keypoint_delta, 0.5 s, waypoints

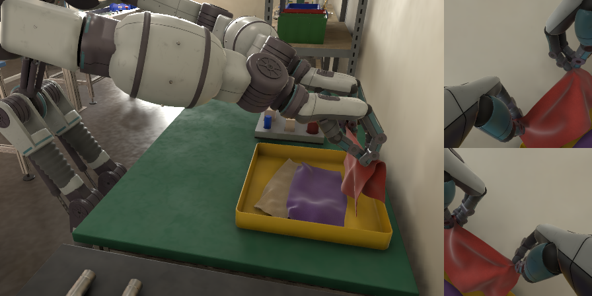R 268 340 602, 43 89 -10, 90 -44 -5, 0, tips 21 67 148, 32 80 154, 6 67 151. L 316 353 784, 44 89 -11, -82 45 35, 0, tips 21 -47 154, 30 -63 155, 6 -60 154. Base. Camera 1303, 0 47 88, 100 0 0

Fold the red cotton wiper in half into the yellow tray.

R493526501499501499499501500t505522487i497479493m500497498 L504525499499502501499502501t503472490i499519492m500508496 B500500500
